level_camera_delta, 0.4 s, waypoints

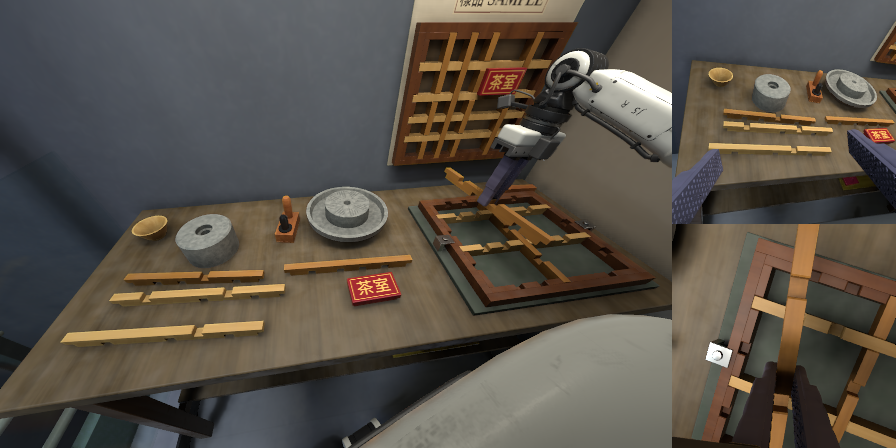R 370 321 443, -14 99 -4, 94 15 31, 16. L -389 116 -45, 21 55 81, 93 -37 1, 128. Base. Head -26 42. Camera 1247, 0 67 74, 100 0 0

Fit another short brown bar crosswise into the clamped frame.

R503499472501449498484 L500500500 B500500500
